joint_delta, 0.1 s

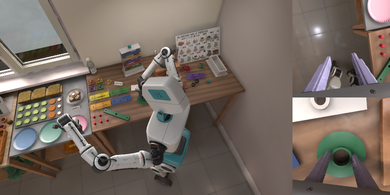R joints -42 135 17 124 -77 47 134, 365 -298 25, 0 0 -100, -99 -14 0, 53. L joints 124 35 -107 62 113 -106 -119, 538 292 308, 0 0 -100, 56 -83 0, 53. Torso joints 388. Base. Camera -62 478 1391, 25 -48 -84, -92 -38 -5

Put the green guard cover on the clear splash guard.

R506499500501504504497494 B500500500
